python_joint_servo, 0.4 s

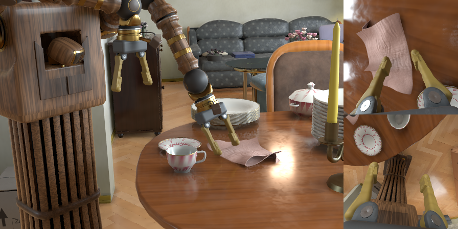R joints 114 7 73 91 113 77 -102, 430 27 234, 0 0 -100, 0 -100 0, 100. L joints 112 -11 -7 86 -26 -2 17, 593 232 34, 42 13 -90, -26 -93 -25, 50. Torso joints 398. Camera 1317 -727 450, -68 69 -26, 72 69 -4
right.servo_j([1.986, 0.130, 1.270, 1.596, 1.973, 1.336, -1.785])
right.gripper.move(0.100)
left.servo_j([1.963, -0.197, -0.125, 1.505, -0.449, -0.028, 0.300])
left.gripper.move(0.050)
torso.move(0.398)

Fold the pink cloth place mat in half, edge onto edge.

right.servo_j([1.982, 0.128, 1.268, 1.594, 1.970, 1.333, -1.786])
left.servo_j([2.093, -0.164, -0.026, 1.510, -0.454, -0.251, 0.522])
torso.move(0.399)
